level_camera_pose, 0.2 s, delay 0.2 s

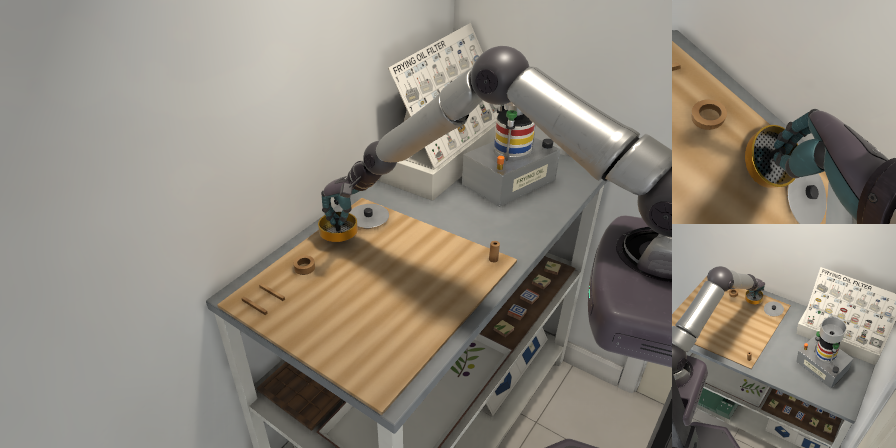R -63 829 1159, -4 100 3, -83 -5 55, 3, tips 16 38 124, 24 56 125, 5 56 125, -10 42 56, -22 42 51. Base. Camera 1769, -5 59 81, 100 8 0
R484707540496600503417495555003t500500500i500500500m500500500r500500500l500500500 B500500500

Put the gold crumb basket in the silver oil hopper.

R501692547496600503421495561000t502520492i498490496m500491495l501499501
